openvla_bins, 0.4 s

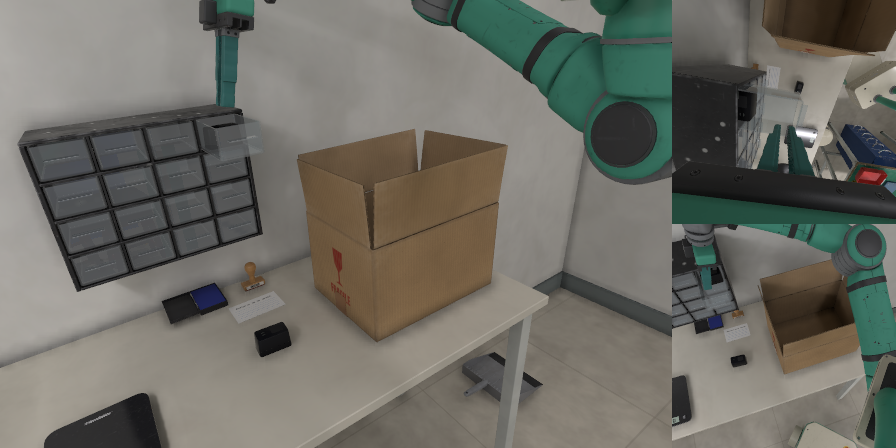R -205 -230 742, -11 95 30, 56 31 -77, 13. Camera 603, -7 -91 -41

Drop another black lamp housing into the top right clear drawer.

122 166 73 142 90 88 186
